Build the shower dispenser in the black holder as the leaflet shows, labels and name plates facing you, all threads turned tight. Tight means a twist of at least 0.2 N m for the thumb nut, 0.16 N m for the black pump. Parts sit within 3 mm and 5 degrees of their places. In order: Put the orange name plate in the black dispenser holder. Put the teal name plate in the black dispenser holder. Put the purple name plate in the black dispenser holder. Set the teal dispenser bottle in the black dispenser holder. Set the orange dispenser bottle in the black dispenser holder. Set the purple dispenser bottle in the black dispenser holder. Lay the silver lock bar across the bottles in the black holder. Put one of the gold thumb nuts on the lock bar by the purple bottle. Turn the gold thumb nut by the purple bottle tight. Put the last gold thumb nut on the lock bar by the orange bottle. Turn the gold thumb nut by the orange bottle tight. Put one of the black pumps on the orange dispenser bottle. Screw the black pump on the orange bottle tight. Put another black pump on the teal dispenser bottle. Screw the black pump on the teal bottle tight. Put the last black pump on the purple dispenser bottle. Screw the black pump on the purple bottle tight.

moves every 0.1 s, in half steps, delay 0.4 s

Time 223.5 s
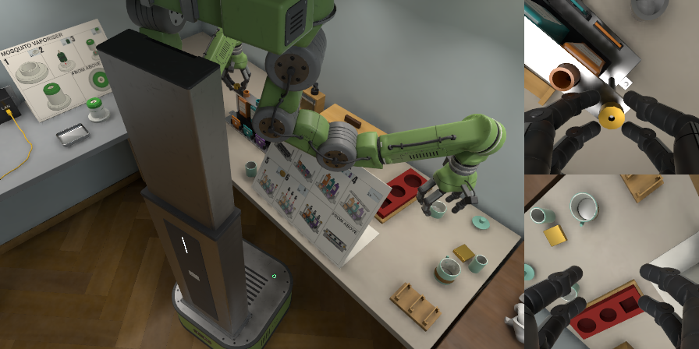C548 R615697398500600500401500489056t518464646i518536647m482536647r482464646e544659414 L472718563500600500400500505022t518519646i518481647m482481647r482519647e442676495

L498500499500390500500
L498498499500390500500
L496498500500388500500
L496500499500388500500
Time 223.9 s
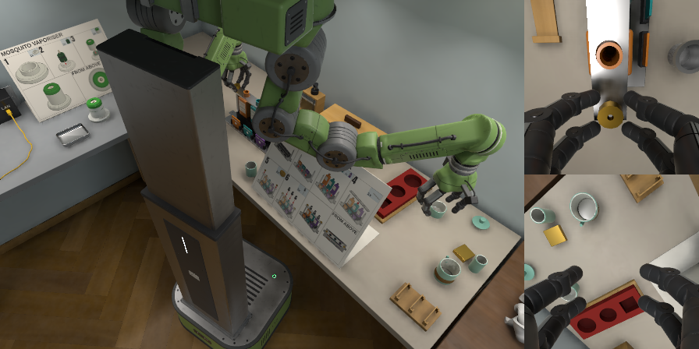C548 R615697398500600500401500489056t518464646i518536647m482536647r482464646e544659414 L472718563500600500429500430022t518519646i518481647m482481647r482519647e442678496

L498500499500398500500
L498500499500436500500
L498498499500476500500
hold
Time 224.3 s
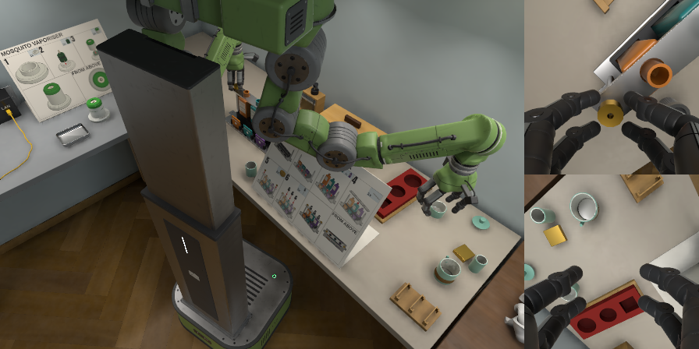C548 R615697398500600500401500489056t518464646i518536647m482536647r482464646e544659414 L472718563500600500503500400022t518519646i518481647m482481647r482519647e442680497

hold
L498500499500496500500t500497500i500503500m500503500r500496500
L498500499500492500500t500495500i500505500m500505500r500494500
L498498499501492498500i500505500
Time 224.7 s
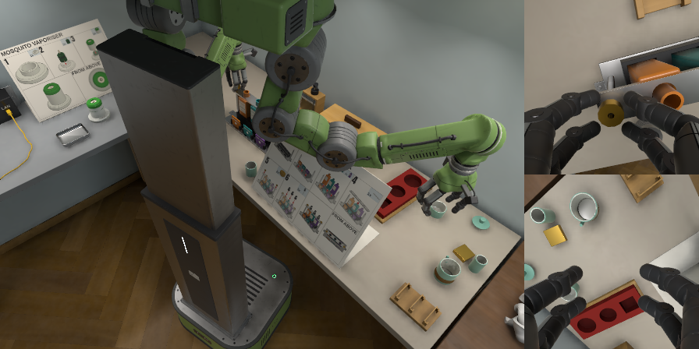C548 R615697398500600500401500489056t518464646i518536647m482536647r482464646e544659414 L472718563500600499542500409022t518519646i518481647m482481647r482519647e443680497

L498498499501492498500t500495500i500505500m500505500r500494500
L496500499500492500500t500495500i500505500m500505500r500494500
Lt500495500i500505500m500505500r500494500
Lt500495500i500505500m500505500r500494499
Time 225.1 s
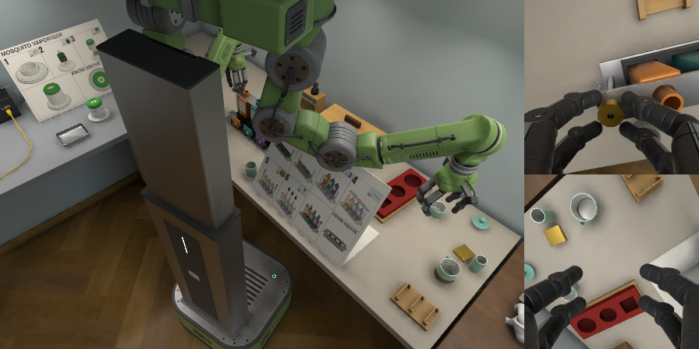C548 R615697398500600500401500489056t518464646i518536647m482536647r482464646e544659414 L472718563500600499545500411016t518515646i518484647m482484647r482515647e443680497

L498498499500504500500t501500500i500506500m500505500r500494500
L498498499500506500500t500501500i500506500m500505500
L498500499500508500500t500498500i500503499m500501500r500499500
L498500499500512500500t500493497i500509495m500508496r500492495
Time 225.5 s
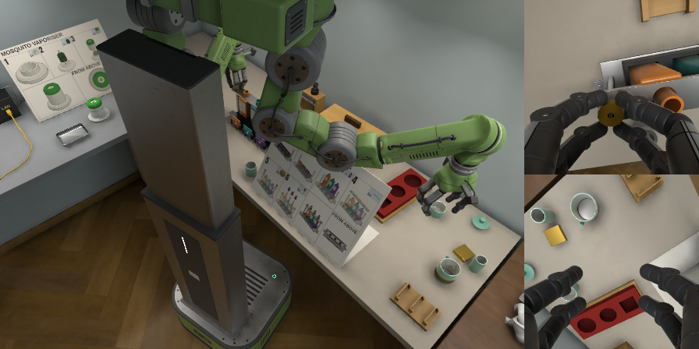C548 R615697398500600500401500489056t518464646i518536647m482536647r482464646e544659414 L472718563500600499549500413006t518510647i518488647m482489647r482509647e443680497

L498500499500518500500t500489495i500515492m500514493r500486492
L496500499500532500500t500490495
L496498499501548498500r500486493
L496498499501572498500
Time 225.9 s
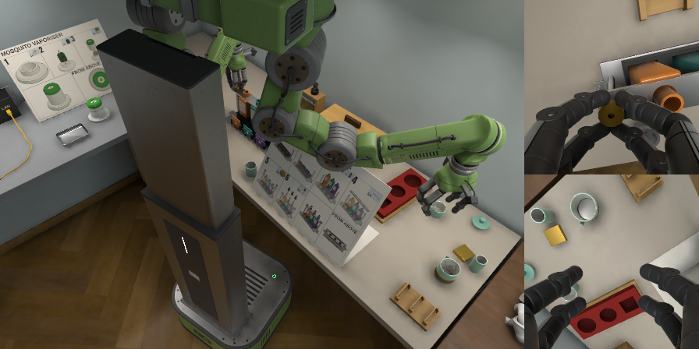C548 R615697398500600500401500489056t518464646i518536647m482536647r482464646e544659414 L472718563500600500544500410003t518509647i518491648m482492647r482506648e443680497

L497498497500594500500t500492496i500514493m500514493r500485492
L496498499500604500500i500515492r500484492
L498498499500604500500t500491496i500517492m500516492r500482491
L498498499500604500500t499490495i500519490m500518490r500481489
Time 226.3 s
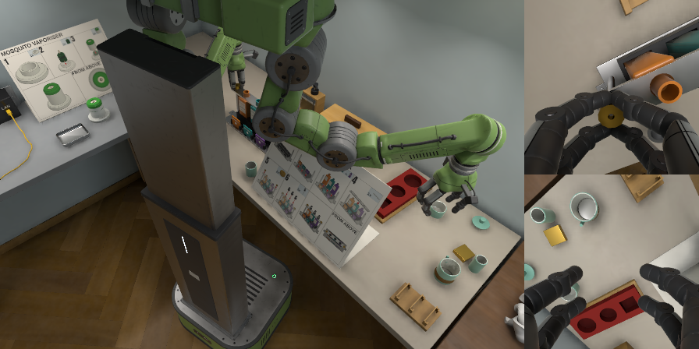C548 R615697398500600500401500489056t518464646i518536647m482536647r482464646e544659414 L472718563500600500517500401000t519505645i518493646m482494646r482505646e442680497

L498498499500606500500r500481490
L498498499501606498500
L499498497501604498500i500518491
L499498497500604500500t500490495
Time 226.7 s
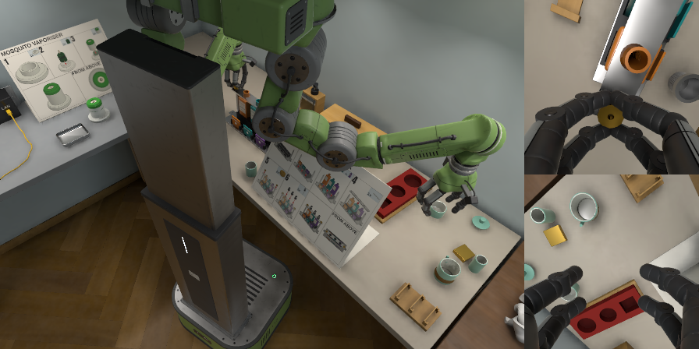C548 R615697398500600500401500489056t518464646i518536647m482536647r482464646e544659414 L472718563499600500444500417000t519505645i518493646m482494646r482505646e442679496

L499498497500606500500
L499498497500606500500
L499498497500604500500
L497498497500604500500
